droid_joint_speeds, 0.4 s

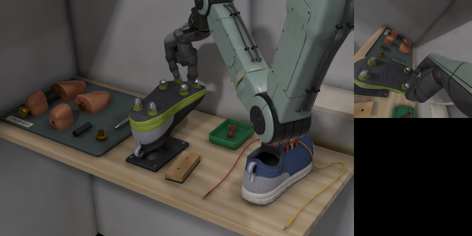R joints 37 16 105 6 -84 -14, 565 -319 999, -2 -5 -100, 92 -39 0, 27, tips 19 24 149, 20 88 150, 8 53 89, -13 49 80. Torso joints 754. Camera -183 850 1647, 48 -73 -49, -85 -53 -4

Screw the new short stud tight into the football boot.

[0.12, 0.06, -0.08, 0.38, -0.08, -0.63, 0.87, 0.000, 0.009, 0.000, 0.000, -0.010, 0.000, 0.000, 0.000, 0.000, 0.000, 0.000, 0.000, 0.000]
